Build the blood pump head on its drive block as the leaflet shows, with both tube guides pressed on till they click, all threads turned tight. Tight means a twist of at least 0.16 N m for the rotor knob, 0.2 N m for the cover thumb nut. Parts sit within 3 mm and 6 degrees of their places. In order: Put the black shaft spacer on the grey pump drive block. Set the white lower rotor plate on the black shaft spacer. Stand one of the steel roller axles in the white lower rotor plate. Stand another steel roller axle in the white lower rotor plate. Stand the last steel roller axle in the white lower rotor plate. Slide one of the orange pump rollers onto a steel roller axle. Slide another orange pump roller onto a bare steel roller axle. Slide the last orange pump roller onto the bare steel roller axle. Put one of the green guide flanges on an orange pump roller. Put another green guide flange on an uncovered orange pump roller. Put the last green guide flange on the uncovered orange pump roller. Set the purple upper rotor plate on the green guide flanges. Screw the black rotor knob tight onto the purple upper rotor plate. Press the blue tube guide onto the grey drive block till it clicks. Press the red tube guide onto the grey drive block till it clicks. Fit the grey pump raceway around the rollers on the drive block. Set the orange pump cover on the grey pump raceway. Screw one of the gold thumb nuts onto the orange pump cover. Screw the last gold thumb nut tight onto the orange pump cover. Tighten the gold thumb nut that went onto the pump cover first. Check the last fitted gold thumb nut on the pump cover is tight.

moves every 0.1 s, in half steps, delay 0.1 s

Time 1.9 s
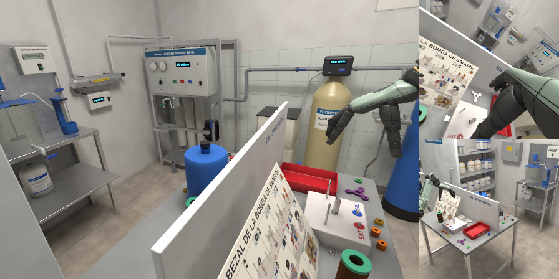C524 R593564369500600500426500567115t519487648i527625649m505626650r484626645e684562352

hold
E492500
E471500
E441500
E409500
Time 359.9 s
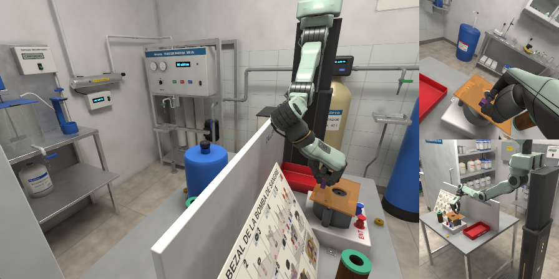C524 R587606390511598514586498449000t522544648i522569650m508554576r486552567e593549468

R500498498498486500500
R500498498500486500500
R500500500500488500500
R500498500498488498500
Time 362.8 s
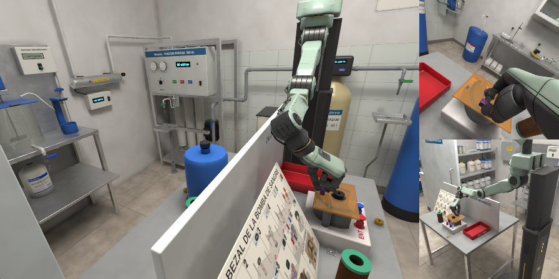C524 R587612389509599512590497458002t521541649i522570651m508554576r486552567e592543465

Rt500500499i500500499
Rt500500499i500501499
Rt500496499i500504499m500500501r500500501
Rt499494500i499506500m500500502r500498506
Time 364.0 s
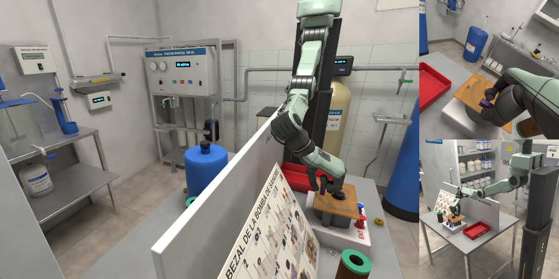C524 R587612389509599512591497458010t519535648i521576650m508552588r487549579e592543465

R500482500
R502476500
R502478502
R500486502
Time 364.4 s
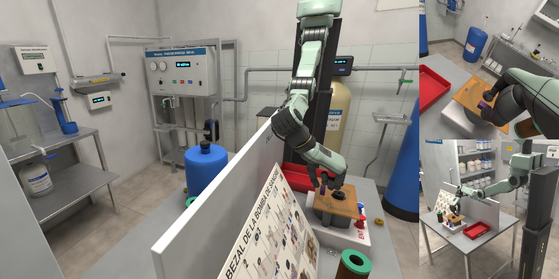C524 R587608389509599512591497458010t519535648i521576650m508552589r487549580e592544466

hold
R500498500
hold
hold
R500500500t500499501i500502501m500500502
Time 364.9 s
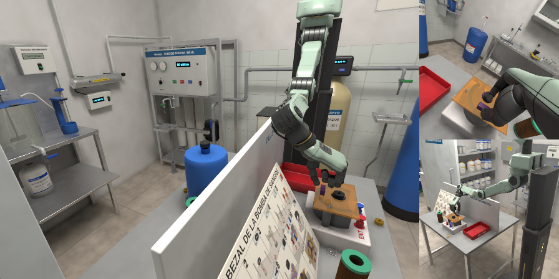C524 R587607389509599512591497458010t519535648i521576650m508552589r487549580e592545466

Rt500489503i500514503m499501514
Rt500472503i502530502m498516539
Rt500460499i506538499m498549554
Rt500464496i506533496m500562544
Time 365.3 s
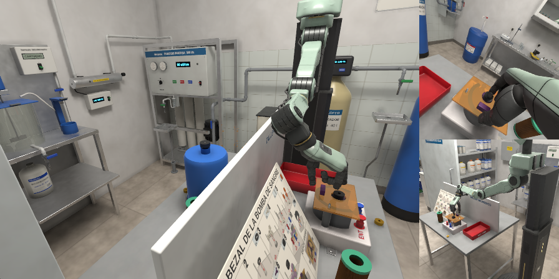C524 R587607389509599512591497458043t519517652i522599653m507559618r487549580e592545466

Rt500477496i508520496m502555519
Rm502531503
hold
hold
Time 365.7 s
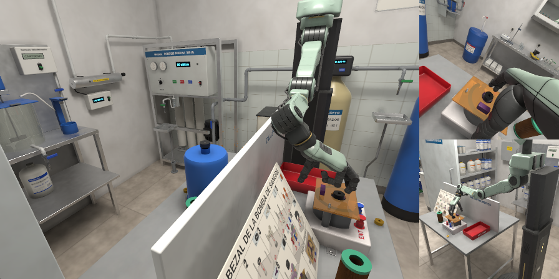C524 R587607389509599512591497458115t519487647i530625649m508623650r487549580e592545466

R506484499500504502500t500503501i500493501m500495500
R514470498502508504500t500507501i500490501m500490500
R530484498503516508500t500510501i500488501m500488500
R546504501503524510500t500511500i500490500m500489500
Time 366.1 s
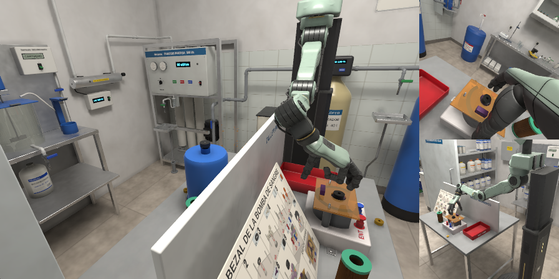C524 R589603389508599513589499454106t519492649i531617650m508618650r487549580e594548467

R555516504503528510500t500510500i500490500m500490500
R555516508503530510500t500510500i500489500m500490500
R556514512501532508500t500510500i500489500m500489500
R556514514499534506500t500511500i500489500m500489500
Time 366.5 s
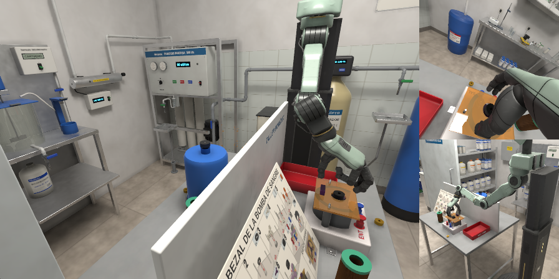C524 R601606390503599514576507435080t519505649i531603650m508604650r487549580e604563475

R554518516497534506500t500511500i500489500m500489500
R552522512497536508500t500511500i500489500m500489500
R553528508497536508500t500510500i500495500m500489500
R555534504497534506500t500510500i500495500m500495500
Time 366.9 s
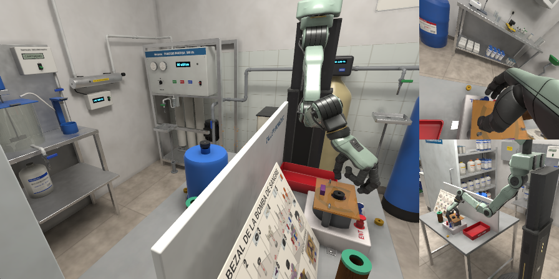C524 R613610393500599511554509416052t519518649i531589650m508590650r487549580e615576486

R554542496496536504500t500499500i500498500m500499500
R555550486496536504500t501513498i499489499m500493498r500500498
R556564481496536502500t504532491i498481495m500483494r500500496
R556566475492536503500t504535490i498481495m500482494
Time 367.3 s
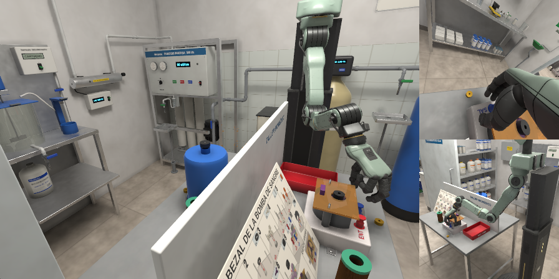C524 R625620391499600509529509405034t519529648i530581650m508583649r487549579e625583494

R554562476490532503500t499492502i501507501m500506502r500500502
R550558480488528501500i502515504
R539554487490520499500
R521550493492512499500
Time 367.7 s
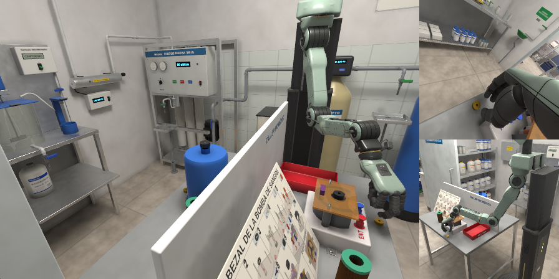C524 R636634386500600503505503400032t519532648i530583650m508583649r487549579e632586499

R508534497
R502516500
hold
hold
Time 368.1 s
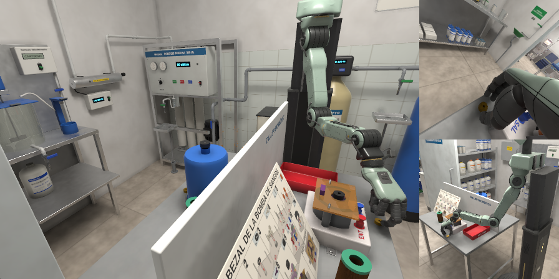C524 R638640385500600500502500400038t519528648i531585650m508585650r487549580e634587501

hold
R498510500
R498522500
R500526502
R500522500
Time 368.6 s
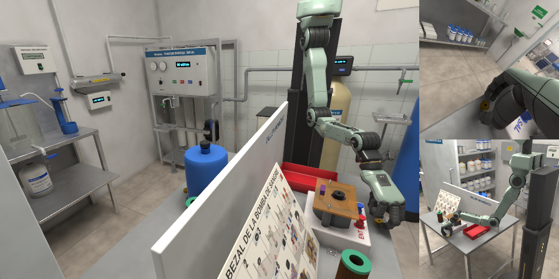C524 R638643385500600500502500400038t519528648i531585650m508585650r487549580e634587501

R500514502
hold
hold
hold
hold
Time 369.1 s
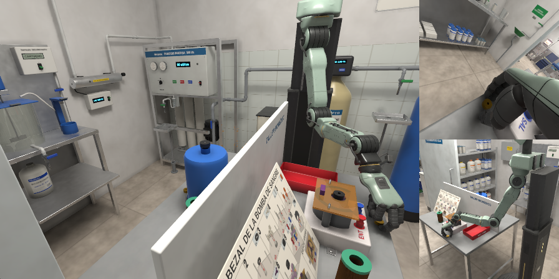C524 R638645386500600500502500400038t519528648i531585650m508585650r487549580e634587502

Rt500501500i500498500m500499500
Rt500505500i500495500m500495500
Ri500494500
Ri500494500m500495500
Rt500504500i500494500m500495500
Ri500494500m500495500
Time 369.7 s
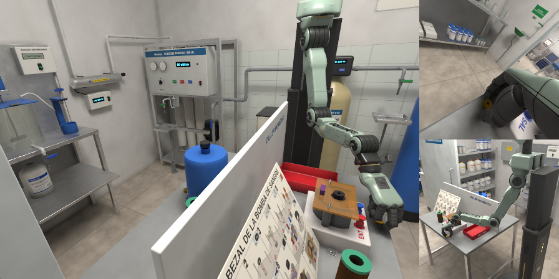C524 R638645386500600500502500400028t519532648i531579650m508579650r487549580e634587502

Rt500504500i500494500m500495500
Rt500504500i500494500m500495500
Rt500504500i500493499m500495500
Rt500501500i500498499m500499500
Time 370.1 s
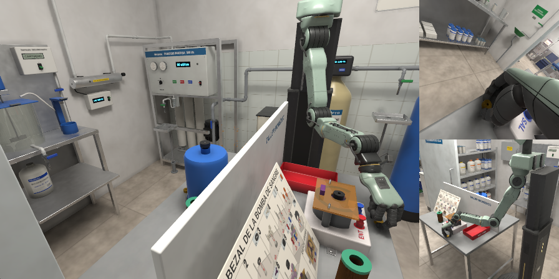C524 R638645386500600500502500400019t519535649i531573651m508573650r487549580e634587502

R500502500t501510497i499495498m500497498r500500499
Rt502519494i498491497m500493496r500500496
Rt503526491i497487495m500489495
Rt503524492r500500496
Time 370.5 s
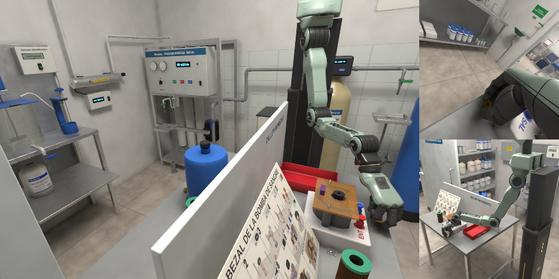C524 R638645386500600500502500400015t519538648i531572650m508572649r487549577e634587502

Ri497486495m499489495r500500497
Rr500500497
Rt504524492r500500497
R500498500r500501497
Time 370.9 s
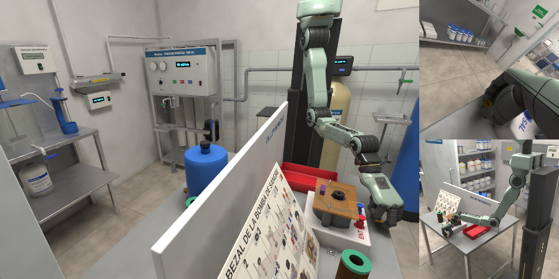C524 R638645385500600500502500400015t519538648i531571650m508571649r487549573e634587502

R500486500
R498470498r500501497
R487452493500496502500
R475442491502490502500r499501498
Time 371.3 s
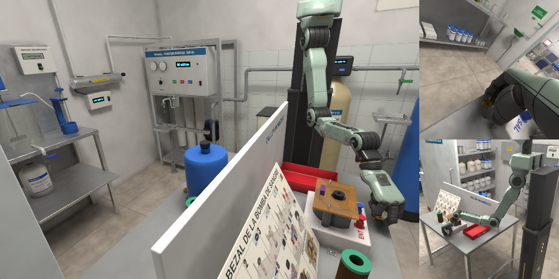C524 R638641385500600500502500400015t519538648i531571650m508571649r487550570e634587502

R460434485502480500500
R445428478502474500500r500501499
R437424475504470498500
R437424475504468498500
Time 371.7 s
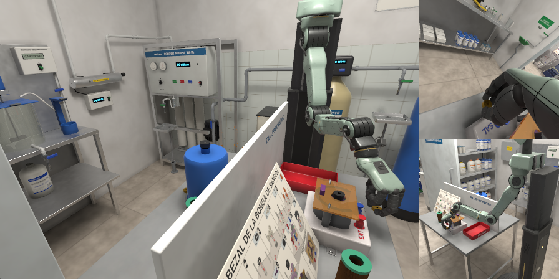C524 R628625381499600501518501402015t519538648i531571650m508571649r486551568e629584495

R433428478504468498500
R425434479502468498500
R417446481500466498500
R413458482500466498500
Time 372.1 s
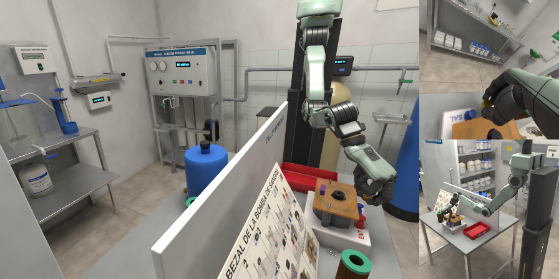C524 R612610377500600502543502410015t519538648i531571650m508571649r487551568e618574482

R411466482500468498500
R412468484500468500500
R418472489498472500500
R427476492496476498500
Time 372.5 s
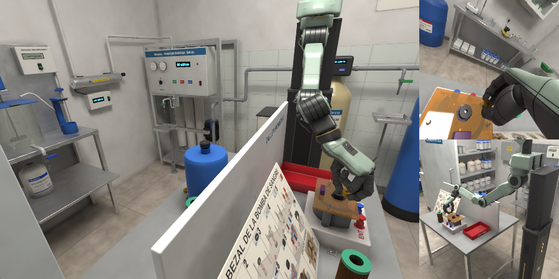C524 R592603373501600502564501423015t519538648i531571650m508571649r487551568e604559471

R451498496496484498500
R476520499498492500500
R492522501
hold
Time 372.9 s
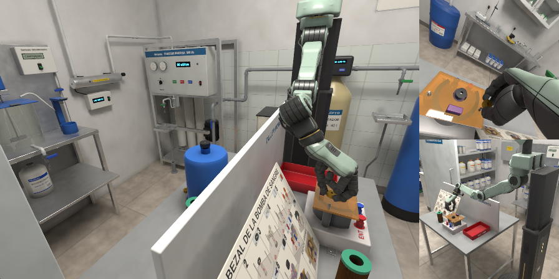C524 R583604372502600501572499431015t519538648i531571650m508571649r487551568e595547466

hold
hold
R502506500
R502512498500500498500
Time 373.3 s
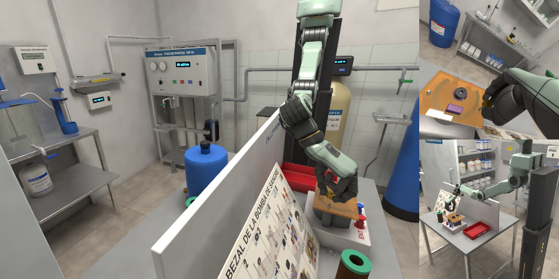C524 R583604372501600500572499430015t519538648i531571650m508571649r487551568e595547466

R502516498
R500516498
R500514500
R500508500
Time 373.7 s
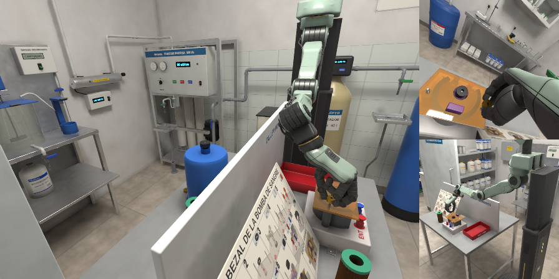C524 R583608372502600501572499430015t519538648i531571650m508571649r487551568e595546466

R500508500
R500508500
R500510502
R500510502
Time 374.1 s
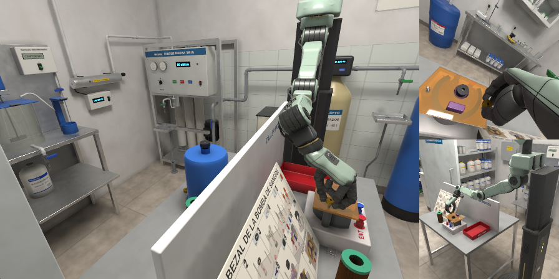C524 R583609372502600500572499430014t519538648i531571650m508571649r487551568e595546465

R502512500
R500508498
R500506500
R502502500500504500500m500491496
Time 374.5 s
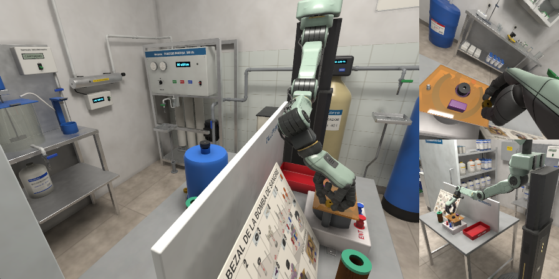C524 R583612372502600501572499430014t519538648i531571650m508571649r487551568e595546465

R502502498500518500500
R502502498502532500500
R502502500500538500500
R502502500500540500500
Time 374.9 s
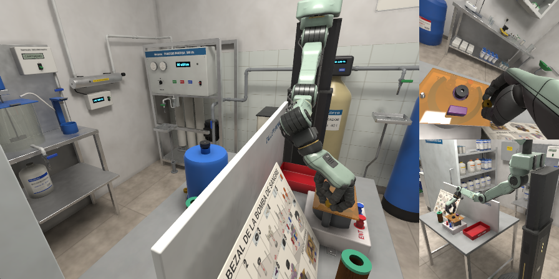C524 R583612372502600501559499419014t519538648i531571650m508571649r487551568e597552469

R500502500502548502500
R500502500502560502500
R502502500500566502500
R502502500500568500500
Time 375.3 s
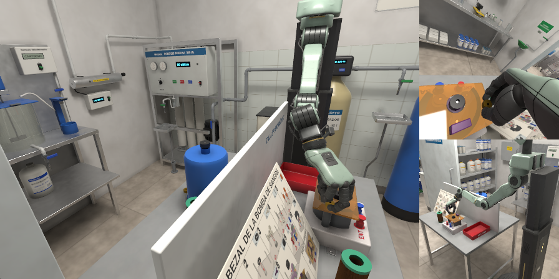C524 R583612372502600501523501403014t518538648i531571650m508571649r487551568e604564476

R500502500502566500500
R500502500500544502500
R502502500500516502500t506525491
hold
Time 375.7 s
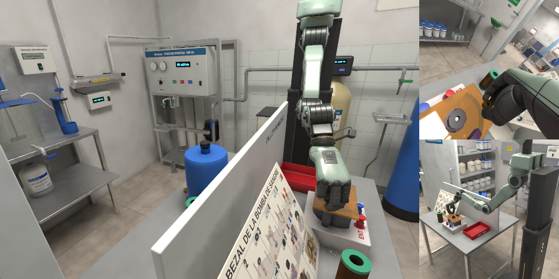C524 R583612372502600500484500401014t518538648i531571650m508571649r487551568e611571481

hold
R499502494t503515496i498492497m500494498
R499504490500500502500t500502500i500498500m500499500
R501504488t499500500i500501500m500501500
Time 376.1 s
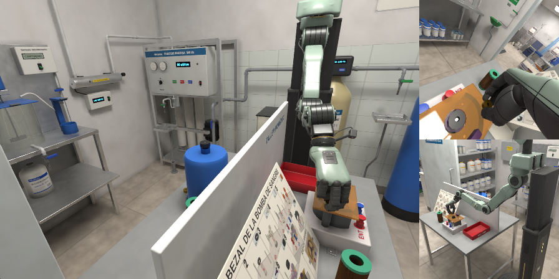C524 R583612372502600501484501401015t519536648i531570650m508571649r487551568e611571481

R500504486498500502500i500502500m500502500
R498506484498500502500t500503499m500502500
R500504484t501504499i500502500m500502500
R508500483498500502500t501504498i500505500m500505500
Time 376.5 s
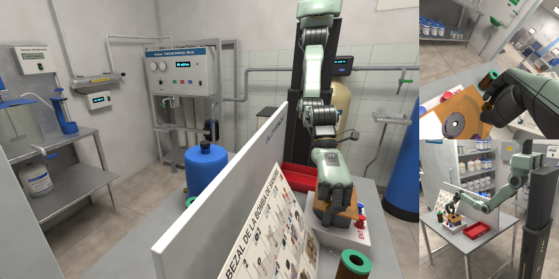C524 R583612370500600500484500401025t517528650i531572650m508572649r487551568e611570480

R516502480t502503498i500510500m500509500r500498505
R515502472t504504498i500510500m500509501r500499506
R506500467t505507498r500499506
R494500466t503510499m500503501r500499506
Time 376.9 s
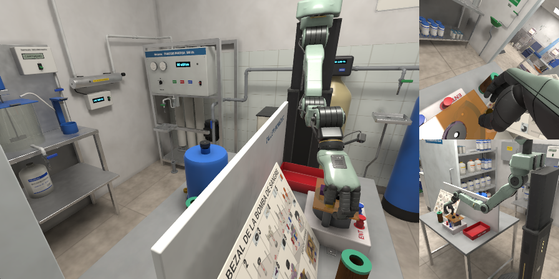C524 R586613366500600500484500401042t520521649i531582650m508582649r487550573e612569477

R480498470t500511499r500499506
R468498486t497508499r500499504
R462498502t495505499
R468500520t493500500r500500501
